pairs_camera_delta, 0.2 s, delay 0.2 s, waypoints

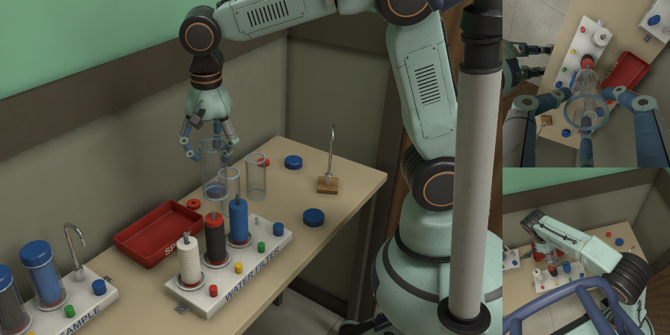R -80 -34 965, 3 84 55, -77 -33 55, 52, tips 0 -33 146, 29 17 146, -30 17 146. Base. Camera 1619, -2 -84 -54

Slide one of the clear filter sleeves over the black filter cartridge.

position x=-7 y=+30 z=-10 rotation rx=-0.4 ry=+0.1 rz=+0.9 grip=-15 thumb thumb_x=+0 thumb_y=+16 thumb_z=-5 index index_x=-19 index_y=-11 index_z=-8 middle middle_x=+19 middle_y=-13 middle_z=-7 | base forward=+0 left=+0 turn_left=+0.0
